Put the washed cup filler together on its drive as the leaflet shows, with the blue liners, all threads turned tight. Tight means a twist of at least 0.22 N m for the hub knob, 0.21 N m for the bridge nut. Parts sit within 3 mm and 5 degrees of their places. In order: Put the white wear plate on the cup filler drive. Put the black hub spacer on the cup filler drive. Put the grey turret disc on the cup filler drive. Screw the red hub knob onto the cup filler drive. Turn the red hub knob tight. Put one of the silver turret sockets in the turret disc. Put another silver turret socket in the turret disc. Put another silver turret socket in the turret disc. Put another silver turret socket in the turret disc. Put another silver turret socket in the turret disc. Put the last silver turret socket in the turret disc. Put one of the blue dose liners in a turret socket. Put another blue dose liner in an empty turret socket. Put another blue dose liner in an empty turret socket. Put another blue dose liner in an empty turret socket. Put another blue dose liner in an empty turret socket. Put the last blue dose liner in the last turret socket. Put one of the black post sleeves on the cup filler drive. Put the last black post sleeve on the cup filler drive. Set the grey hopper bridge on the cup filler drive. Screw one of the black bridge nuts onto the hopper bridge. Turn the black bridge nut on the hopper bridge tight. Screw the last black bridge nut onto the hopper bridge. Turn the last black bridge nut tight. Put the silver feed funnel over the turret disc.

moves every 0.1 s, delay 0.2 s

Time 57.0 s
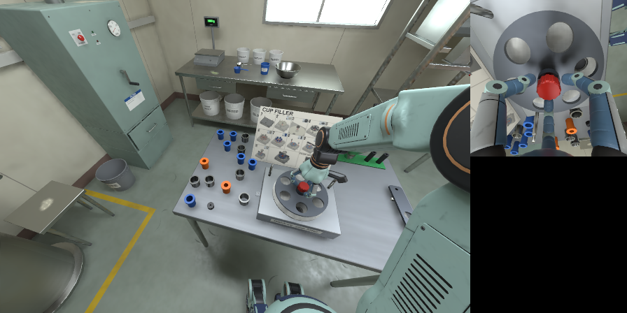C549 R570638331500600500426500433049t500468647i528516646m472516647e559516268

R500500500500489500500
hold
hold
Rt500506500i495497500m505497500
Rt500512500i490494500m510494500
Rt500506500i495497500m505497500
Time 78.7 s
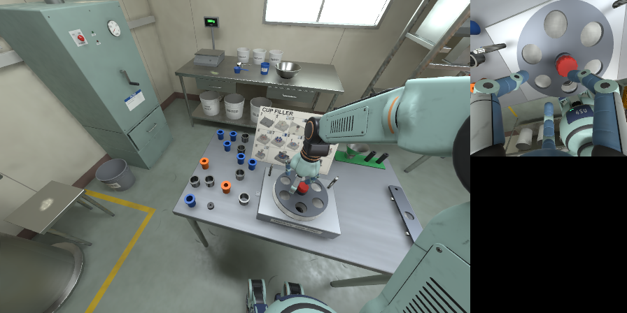C548 R557629331501600500549500413071t500456646i538521646m462522646e554513262

R452514500500485501500
R453518501500485501500
R455524501500485501500
R459529501500485501500
R465533501500486501500
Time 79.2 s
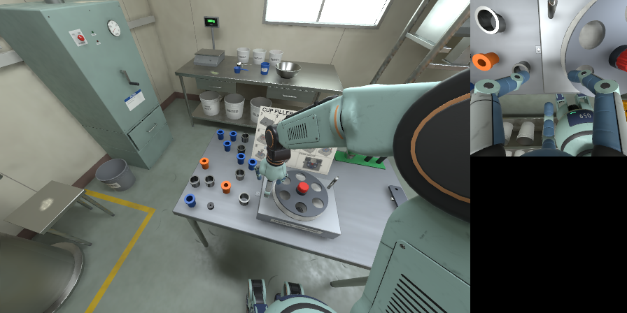C549 R531636332500600500571500430071t500457646i537522646m462522646e547515268

R472535500501487501500
R479532500501488500500
R487525500500491500500
R493516500500495501500
R498506500
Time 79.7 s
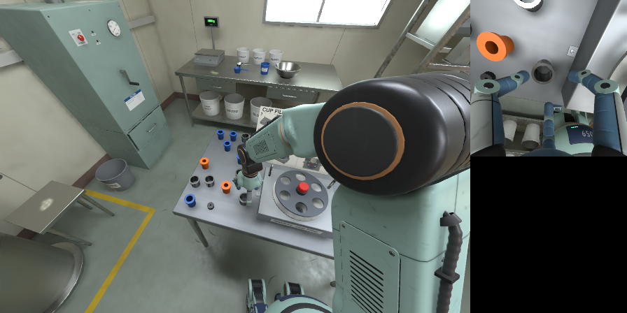C549 R513653332501600500587499450071t500457646i537522646m462522646e537524279

hold
R500500500
hold
R500505501
R500512501
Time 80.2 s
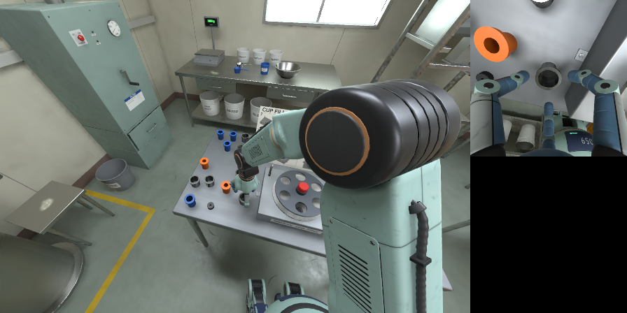C549 R511657332500600500589500454071t500457646i537522646m462522646e535526282

R500516501
R500515501
R500511500
hold
hold
